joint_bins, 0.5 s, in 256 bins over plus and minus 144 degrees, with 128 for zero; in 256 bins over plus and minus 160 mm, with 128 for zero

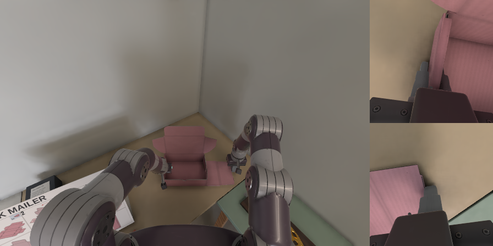R joints 11 66 -5 98 -8 20 -4, 482 -281 12, 1 -4 -100, 1 -100 4, 0. L joints -13 12 91 52 -75 6 87, 471 118 20, 41 1 -91, 1 -100 0, 13. Torso joints 744. Base. Camera 22 -2 824, 72 0 -69, 1 -100 0

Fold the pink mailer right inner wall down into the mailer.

128 125 128 130 128 130 128 1 128 128 128 128 128 128 128 10 128 128 128 128
